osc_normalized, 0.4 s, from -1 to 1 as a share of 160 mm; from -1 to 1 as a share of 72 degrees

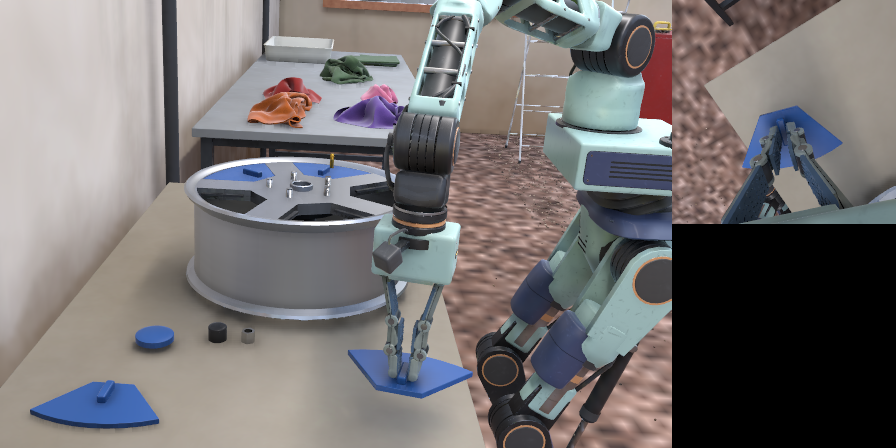R 375 533 99, 1 1 -100, 98 -19 1, 11. Base. Camera 432 1375 567, 4 -94 -33, -100 -6 5

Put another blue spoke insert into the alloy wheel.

[0.222, -0.306, 0.488, -0.003, 0.001, -0.607, 1.00, 0.000, 0.000, 0.000]
